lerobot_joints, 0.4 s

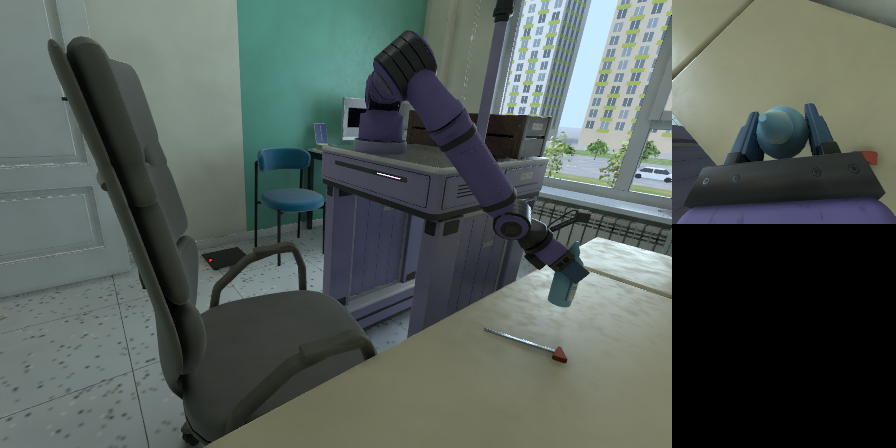R joints -47 83 42 100 122 15 -26, 224 597 760, -57 59 -57, 71 70 1, 49. Camera 1093 815 1086, -58 -75 -33, -80 60 5
{"j1.pos": -46.8, "j2.pos": 82.9, "j3.pos": 42.2, "j4.pos": 100.1, "j5.pos": 121.8, "j6.pos": 15.2, "j7.pos": -26.3, "grip.pos": 52}

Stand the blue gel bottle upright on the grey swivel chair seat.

{"j1.pos": -37.6, "j2.pos": 79.7, "j3.pos": 39.6, "j4.pos": 108.7, "j5.pos": 121.3, "j6.pos": 19.2, "j7.pos": -28.6, "grip.pos": 49}
